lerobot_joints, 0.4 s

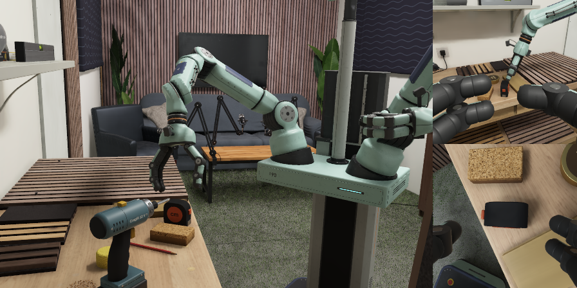R joints 32 43 48 91 146 -55 -62, 713 -205 115, 30 29 -91, 31 -93 -19, 99, tips 0 -61 176, 15 60 178, -15 61 178. L joints 36 8 2 123 41 93 -76, 506 249 320, 46 -88 -10, -89 -46 3, 24, tips 0 24 158, 15 -23 160, -15 -23 160. Torso joints 520. Camera 1582 587 481, -78 -59 -20, -60 80 2
{"right_j1.pos": 32.4, "right_j2.pos": 43.4, "right_j3.pos": 48.1, "right_j4.pos": 91.2, "right_j5.pos": 146.1, "right_j6.pos": -55.4, "right_j7.pos": -61.5, "right_grip.pos": 65, "right_thumb_x.pos": 0.0, "right_thumb_y.pos": -61.5, "right_thumb_z.pos": 176.5, "right_index_x.pos": 15.2, "right_index_y.pos": 60.3, "right_index_z.pos": 178.4, "right_middle_x.pos": -15.2, "right_middle_y.pos": 60.5, "right_middle_z.pos": 178.5, "left_j1.pos": 36.5, "left_j2.pos": 8.2, "left_j3.pos": 2.1, "left_j4.pos": 123.3, "left_j5.pos": 41.3, "left_j6.pos": 93.0, "left_j7.pos": -76.0, "left_grip.pos": 16, "left_thumb_x.pos": 0.0, "left_thumb_y.pos": 24.1, "left_thumb_z.pos": 158.4, "left_index_x.pos": 15.2, "left_index_y.pos": -22.7, "left_index_z.pos": 160.4, "left_middle_x.pos": -15.2, "left_middle_y.pos": -22.7, "left_middle_z.pos": 160.4, "t1.pos": 520.2}

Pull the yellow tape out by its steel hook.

{"right_j1.pos": 30.7, "right_j2.pos": 46.6, "right_j3.pos": 46.0, "right_j4.pos": 90.5, "right_j5.pos": 142.6, "right_j6.pos": -52.8, "right_j7.pos": -60.6, "right_grip.pos": 60, "right_thumb_x.pos": 0.0, "right_thumb_y.pos": -57.9, "right_thumb_z.pos": 176.5, "right_index_x.pos": 15.2, "right_index_y.pos": 56.8, "right_index_z.pos": 178.4, "right_middle_x.pos": -15.2, "right_middle_y.pos": 58.0, "right_middle_z.pos": 178.5, "left_j1.pos": 36.5, "left_j2.pos": 8.2, "left_j3.pos": 2.1, "left_j4.pos": 123.3, "left_j5.pos": 41.3, "left_j6.pos": 93.0, "left_j7.pos": -76.0, "left_grip.pos": 16, "left_thumb_x.pos": 0.0, "left_thumb_y.pos": 23.9, "left_thumb_z.pos": 158.4, "left_index_x.pos": 15.2, "left_index_y.pos": -22.7, "left_index_z.pos": 160.3, "left_middle_x.pos": -15.2, "left_middle_y.pos": -22.7, "left_middle_z.pos": 160.3, "t1.pos": 520.2}
